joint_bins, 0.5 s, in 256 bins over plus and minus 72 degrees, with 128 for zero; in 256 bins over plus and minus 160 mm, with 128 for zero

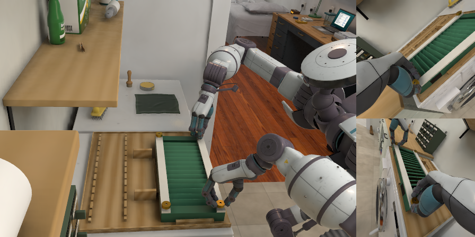R joints 146 71 -99 135 91 -54 15, 572 -168 79, 1 3 -100, 64 77 3, 19, tips 20 38 153, 34 78 154, 9 76 154. L joints 132 77 -83 141 69 -74 55, 580 244 79, 3 1 -100, -98 21 -3, 18, tips 24 -39 153, 33 -76 153, 9 -79 154. Torso joints 265. Base. Camera 873 1059 825, -14 -87 -48, -99 12 7

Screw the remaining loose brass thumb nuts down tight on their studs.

119 116 141 142 86 83 225 9 128 123 130 128 130 128 128 130 128 123 132 131 112 176 151 37 7 126 130 129 128 128 128 128 126 129 129 128 128 128
